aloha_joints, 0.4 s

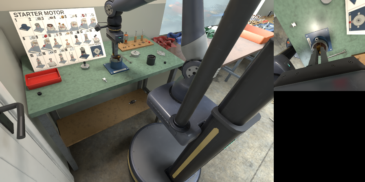R joints -29 31 87 0 62 -63, 446 219 957, 0 0 -100, 100 4 0, 11. Torso joints 482. Base. Camera -227 519 1353, 59 -43 -69, -51 -85 9
[-0.515, 0.537, 1.522, 0.002, 1.085, -1.102, 0.10, 0.482, 0.000, 0.000, 0.000]

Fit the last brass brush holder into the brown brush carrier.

[-0.535, 0.621, 1.422, -0.039, 1.226, -1.073, 0.06, 0.482, 0.000, 0.000, 0.000]
